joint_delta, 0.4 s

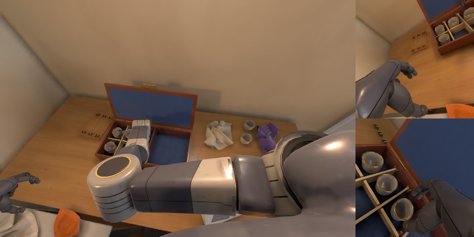R joints -65 77 123 67 -82 -18 -11, 547 28 879, 0 0 -100, 100 -5 0, 59, tips 15 9 124, 24 83 125, 7 84 126, -10 41 61, -22 40 55. L joints 107 97 -120 104 111 -25 -33, 346 453 1001, 0 0 -100, -98 20 0, 72, tips 15 -3 124, 24 -90 126, 7 -91 125, -10 -40 66, -21 -39 59. Torso joints 700. Base. Head -19 53. Camera 103 -21 1552, 57 -20 -80, -32 -95 0

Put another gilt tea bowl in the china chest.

R462537505630618483398505t500498500i500503500m500503500r500499505l501499504 L501501501501501499501499t500500500i500501500m500500500r500500500l500500500 B500500500
